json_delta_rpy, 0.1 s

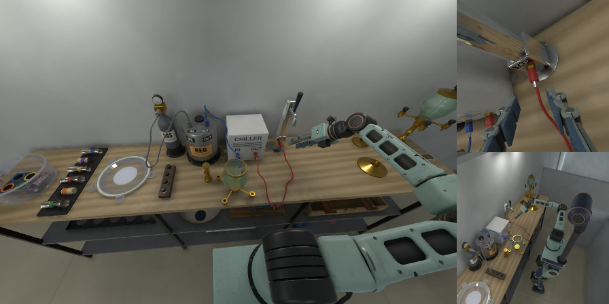R 533 -263 137, 49 39 -78, -1 -89 -45, 44. Base. Head -5 47. Camera 0 128 684, 68 -6 -73, -9 -100 0

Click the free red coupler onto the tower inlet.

{"arm": {"position": {"x": -18.3, "y": 3.6, "z": 7.3}, "rotation": {"roll": 0.0, "pitch": 0.4, "yaw": 0.4}, "grip": 0.61}}
